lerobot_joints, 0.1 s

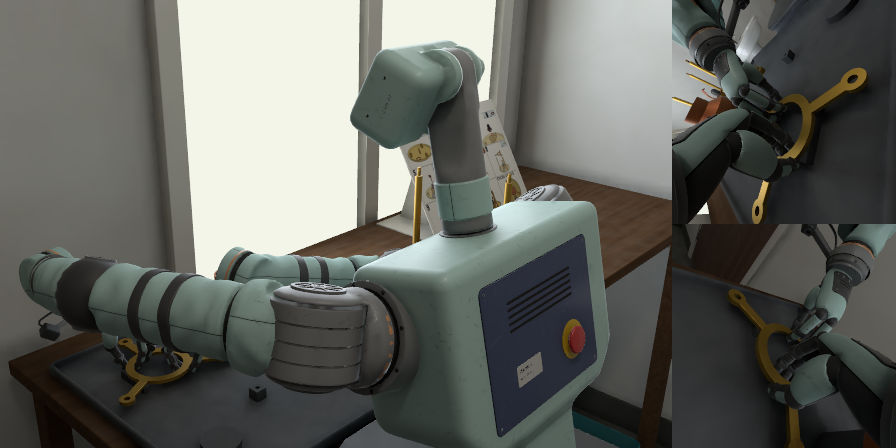R joints 71 13 -53 89 55 -91 70, 538 114 25, 4 2 -100, 85 53 5, 8, tips 13 29 104, 20 49 105, 6 51 104. L joints 95 43 -97 45 -60 96 31, 610 173 27, 8 -11 -99, 59 81 -4, 7, tips 12 -31 104, 20 -49 105, 5 -53 104. Torso joints 162. Base. Camera -399 723 698, 65 -67 -36, -72 -70 0
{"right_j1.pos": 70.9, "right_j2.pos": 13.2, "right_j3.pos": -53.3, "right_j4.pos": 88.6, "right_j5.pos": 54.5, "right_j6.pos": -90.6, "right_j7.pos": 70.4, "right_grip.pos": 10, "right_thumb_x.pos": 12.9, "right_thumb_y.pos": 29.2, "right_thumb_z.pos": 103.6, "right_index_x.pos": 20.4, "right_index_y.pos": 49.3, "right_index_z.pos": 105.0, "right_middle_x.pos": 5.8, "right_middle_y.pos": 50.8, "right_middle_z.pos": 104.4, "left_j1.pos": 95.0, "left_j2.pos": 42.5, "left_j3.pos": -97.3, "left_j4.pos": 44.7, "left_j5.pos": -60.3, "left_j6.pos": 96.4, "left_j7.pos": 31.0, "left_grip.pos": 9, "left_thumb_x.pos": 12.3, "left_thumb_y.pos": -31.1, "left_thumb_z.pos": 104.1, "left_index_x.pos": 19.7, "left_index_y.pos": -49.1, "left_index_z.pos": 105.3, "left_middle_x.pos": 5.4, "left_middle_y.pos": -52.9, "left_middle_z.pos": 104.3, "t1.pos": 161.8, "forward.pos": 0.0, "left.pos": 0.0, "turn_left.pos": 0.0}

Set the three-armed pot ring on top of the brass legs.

{"right_j1.pos": 71.5, "right_j2.pos": 13.2, "right_j3.pos": -52.7, "right_j4.pos": 89.0, "right_j5.pos": 55.6, "right_j6.pos": -92.0, "right_j7.pos": 70.8, "right_grip.pos": 0, "right_thumb_x.pos": 14.0, "right_thumb_y.pos": 39.0, "right_thumb_z.pos": 100.2, "right_index_x.pos": 19.0, "right_index_y.pos": 42.3, "right_index_z.pos": 102.5, "right_middle_x.pos": 4.8, "right_middle_y.pos": 46.8, "right_middle_z.pos": 103.4, "left_j1.pos": 95.8, "left_j2.pos": 43.3, "left_j3.pos": -97.3, "left_j4.pos": 45.7, "left_j5.pos": -60.4, "left_j6.pos": 96.7, "left_j7.pos": 31.6, "left_grip.pos": 0, "left_thumb_x.pos": 14.5, "left_thumb_y.pos": -43.7, "left_thumb_z.pos": 99.3, "left_index_x.pos": 19.1, "left_index_y.pos": -41.5, "left_index_z.pos": 102.6, "left_middle_x.pos": 5.1, "left_middle_y.pos": -49.5, "left_middle_z.pos": 103.3, "t1.pos": 161.9, "forward.pos": 0.0, "left.pos": 0.0, "turn_left.pos": 0.0}
